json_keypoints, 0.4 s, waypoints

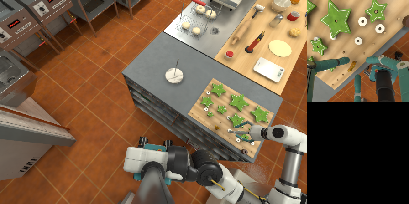R 254 -495 126, 18 22 -96, -93 35 -10, 44, tips 0 -28 199, 25 14 200, -24 14 200. Base. Camera 39 -5 1027, 36 6 -93, 14 -99 -1
{"arm": {"points": [232.8, -521.0, 241.4, 284.1, -506.2, 129.3, 224.7, -484.1, 123.2], "thumb": [0.0, -28.4, 199.5], "index": [24.5, 14.1, 199.5], "middle": [-24.4, 13.6, 199.5]}, "base": [0.0, 0.0, 0.000]}

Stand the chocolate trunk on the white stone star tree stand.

{"arm": {"points": [120.7, -643.5, 169.9, 173.0, -610.3, 62.4, 110.5, -607.3, 51.6], "thumb": [0.0, -28.5, 199.7], "index": [24.2, 14.5, 199.6], "middle": [-24.8, 13.7, 199.6]}, "base": [0.0, 0.1, 0.000]}
